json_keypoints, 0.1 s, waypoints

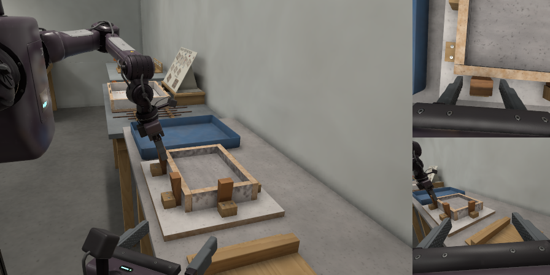R 339 -376 181, 70 71 -7, 71 -69 11, 110. L 422 164 78, 29 0 -96, 1 -100 0, 66. Base. Camera 259 -733 490, 31 88 -37, 95 -33 2
{"right": {"points": [255.3, -460.6, 189.1, 293.2, -330.5, 173.4, 385.8, -420.6, 187.8]}, "left": {"points": [387.3, 163.9, 192.6, 422.3, 121.4, 77.7, 421.7, 207.2, 77.9]}, "base": [0.0, 0.0, 0.000]}

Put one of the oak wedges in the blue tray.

{"right": {"points": [255.2, -460.8, 188.5, 293.1, -330.7, 172.8, 385.7, -420.8, 187.2]}, "left": {"points": [386.3, 164.3, 190.2, 421.5, 141.1, 75.5, 421.4, 186.9, 75.4]}, "base": [0.1, -0.1, 0.000]}
